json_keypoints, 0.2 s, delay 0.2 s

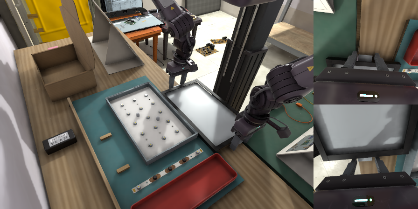R 286 26 10, 6 1 -100, 99 11 7, 52. L 244 390 14, 6 1 -100, 99 12 6, 52. Base. Camera 680 616 593, -31 -63 -71, -90 43 2
{"right": {"points": [278.1, 25.5, 130.0, 250.1, 22.2, 7.9, 321.7, 30.4, 12.6]}, "left": {"points": [236.1, 388.8, 134.0, 279.2, 394.1, 16.6, 208.2, 385.6, 12.0]}, "base": [0.0, 0.0, 0.000]}

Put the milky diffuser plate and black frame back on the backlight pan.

{"right": {"points": [278.4, 25.3, 129.6, 270.1, 24.3, 8.8, 302.1, 27.9, 10.9]}, "left": {"points": [236.5, 388.5, 133.2, 259.7, 391.3, 14.5, 228.2, 387.6, 12.5]}}
